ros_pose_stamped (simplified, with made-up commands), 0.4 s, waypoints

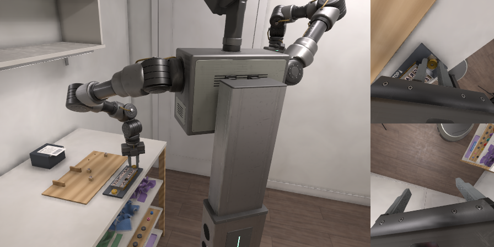R 419 -447 491, 0 0 -100, 0 100 0, 110. L 355 321 30, 0 0 -100, 2 -100 0, 25. Base. Camera -763 423 742, 87 -29 -39, -29 -95 4
right_pose: {position: {x: 0.4194, y: -0.4471, z: 0.4909}, orientation: {x: 0.000, y: -1.000, z: 0.000, w: 0.000}}
right_gripper: {position: 0.1100}
left_pose: {position: {x: 0.3547, y: 0.3213, z: 0.0300}, orientation: {x: 1.000, y: 0.009, z: -0.001, w: 0.001}}
left_gripper: {position: 0.0248}
base: {forward: 0.0000, left: 0.0000, turn_left: 0.000}

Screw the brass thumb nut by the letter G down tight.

right_pose: {position: {x: 0.4195, y: -0.4471, z: 0.4910}, orientation: {x: 0.000, y: -1.000, z: 0.000, w: 0.000}}
left_pose: {position: {x: 0.3546, y: 0.3211, z: 0.0294}, orientation: {x: 0.981, y: -0.195, z: 0.000, w: 0.001}}
left_gripper: {position: 0.0146}
base: {forward: 0.0000, left: 0.0001, turn_left: 0.000}
